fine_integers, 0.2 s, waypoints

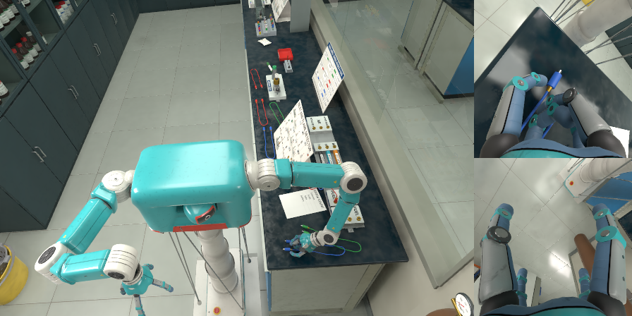R 401 -120 1290, 0 0 -100, 0 100 0, 126, tips 0 -73 123, 72 0 123, 0 72 123, -72 0 123. L 99 386 872, -9 -71 -70, -8 -69 72, 0, tips 0 -17 96, 20 0 123, 0 17 69, -20 0 123. Base. Camera 731 227 2226, -67 -5 -74, 3 100 -8
40105,-12012,128959,-1,-31398,-3,12610,0,-7259,12320,7238,0,12328,0,7240,12327,-7239,0,12327,9884,38564,87240,23413,-1348,-614,0,0,-1695,9626,2006,0,12347,0,1656,6918,-1975,0,12321,0,0,0

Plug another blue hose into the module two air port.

40080,-12010,128977,2,-31402,0,12610,0,-7253,12323,7235,0,12329,0,7235,12329,-7235,0,12329,9784,38406,86229,23424,-1351,-615,0,0,-2332,8517,2082,0,12364,0,1753,7880,-1986,0,12318,18,1,1
